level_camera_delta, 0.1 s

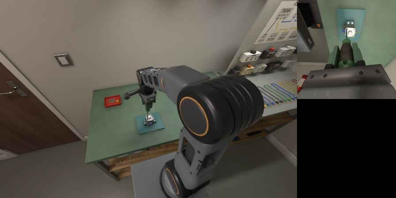R -8 478 405, 1 100 0, -46 1 89, 31. Base. Head -15 47. Camera 714, 0 73 68, 100 0 0

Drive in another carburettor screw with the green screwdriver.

R501500499500441501492
